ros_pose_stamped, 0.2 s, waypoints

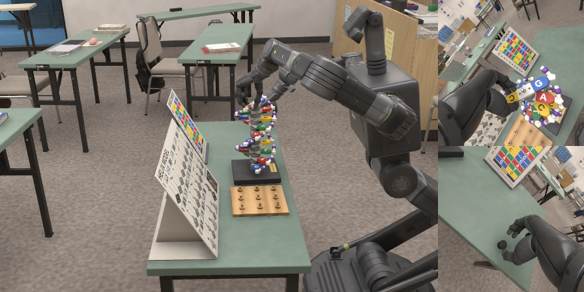R 386 -440 53, -1 0 -100, 98 21 -1, 38, tips 15 20 124, 24 73 125, 6 73 125, -10 40 66, -21 39 59. L 480 -3 287, -1 -3 -100, -87 50 0, 22, tips 15 -27 124, 24 -63 126, 6 -64 125, -10 -43 56, -22 -42 51. Base. Camera 553 1537 821, 2 -91 -41, -100 -1 -3
right_pose: {position: {x: 0.3865, y: -0.4399, z: 0.0532}, orientation: {x: -0.630, y: -0.777, z: 0.002, w: 0.003}}
right_gripper: {position: 0.0382}
right_thumb: {thumb_x: 0.0151, thumb_y: 0.0200, thumb_z: 0.1243}
right_index: {index_x: 0.0240, index_y: 0.0733, index_z: 0.1252}
right_middle: {middle_x: 0.0060, middle_y: 0.0732, middle_z: 0.1250}
right_ring: {ring_x: -0.0098, ring_y: 0.0400, ring_z: 0.0658}
right_little: {little_x: -0.0215, little_y: 0.0389, little_z: 0.0593}
left_pose: {position: {x: 0.4802, y: -0.0027, z: 0.2872}, orientation: {x: 0.501, y: -0.865, z: 0.010, w: 0.014}}
left_gripper: {position: 0.0219}
left_thumb: {thumb_x: 0.0152, thumb_y: -0.0267, thumb_z: 0.1244}
left_index: {index_x: 0.0243, index_y: -0.0630, index_z: 0.1258}
left_middle: {middle_x: 0.0063, middle_y: -0.0641, middle_z: 0.1250}
left_ring: {ring_x: -0.0104, ring_y: -0.0433, ring_z: 0.0556}
left_little: {little_x: -0.0220, little_y: -0.0420, little_z: 0.0511}
base: {forward: 0.0000, left: 0.0000, turn_left: 0.000}

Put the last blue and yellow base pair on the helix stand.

right_pose: {position: {x: 0.3865, y: -0.4399, z: 0.0382}, orientation: {x: -0.630, y: -0.777, z: 0.002, w: 0.003}}
right_gripper: {position: 0.0380}
right_thumb: {thumb_x: 0.0153, thumb_y: 0.0198, thumb_z: 0.1242}
right_index: {index_x: 0.0240, index_y: 0.0734, index_z: 0.1252}
right_middle: {middle_x: 0.0060, middle_y: 0.0732, middle_z: 0.1249}
right_ring: {ring_x: -0.0098, ring_y: 0.0399, ring_z: 0.0658}
right_little: {little_x: -0.0206, little_y: 0.0389, little_z: 0.0588}
left_pose: {position: {x: 0.4798, y: -0.0021, z: 0.2873}, orientation: {x: 0.498, y: -0.867, z: 0.012, w: 0.013}}
left_gripper: {position: 0.0238}
left_thumb: {thumb_x: 0.0152, thumb_y: -0.0257, thumb_z: 0.1244}
left_index: {index_x: 0.0243, index_y: -0.0650, index_z: 0.1258}
left_middle: {middle_x: 0.0063, middle_y: -0.0661, middle_z: 0.1250}
left_ring: {ring_x: -0.0106, ring_y: -0.0436, ring_z: 0.0553}
left_little: {little_x: -0.0213, little_y: -0.0412, little_z: 0.0508}
base: {forward: 0.0002, left: -0.0001, turn_left: 0.000}
